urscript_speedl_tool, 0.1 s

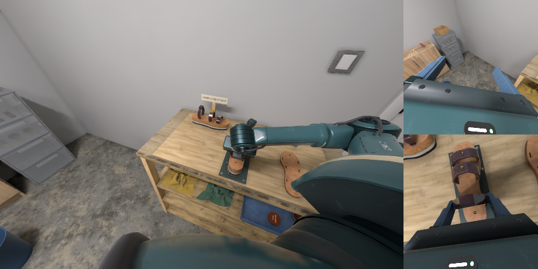R 156 419 389, 22 83 51, 93 -1 -38, 73. L -536 91 69, -51 29 81, 84 39 39, 110. Base. Head -26 40. Camera 1325, 0 64 77, 100 0 0

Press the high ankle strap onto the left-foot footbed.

speedl(in_tool([-0.014, 0.002, 0.020, 0.00, 0.00, 0.00]), a=5) # right
rq_move(108) # right
speedl(in_tool([0.000, 0.000, 0.000, 0.00, 0.00, 0.00]), a=5) # left
rq_move(0) # left
set_base([0.000, 0.000, 0.00])
set_head([0.00, 0.00])
